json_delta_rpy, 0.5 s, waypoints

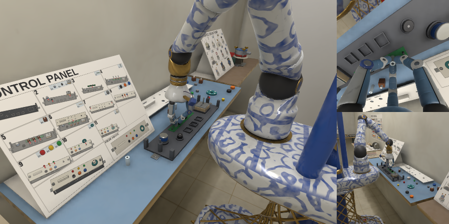R 360 67 37, 0 0 -100, 87 49 0, 8, tips 0 -12 146, 10 5 146, -10 6 146. Base. Camera 56 663 433, 43 -76 -48, -86 -51 3

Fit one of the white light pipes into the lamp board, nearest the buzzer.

{"arm": {"position": {"x": 0.0, "y": 0.1, "z": -0.5}, "grip": 0.10, "thumb": {"thumb_x": 0.0, "thumb_y": -3.8, "thumb_z": 0.4}, "index": {"index_x": 3.6, "index_y": 1.9, "index_z": 0.5}, "middle": {"middle_x": -3.2, "middle_y": 1.9, "middle_z": 0.5}}}
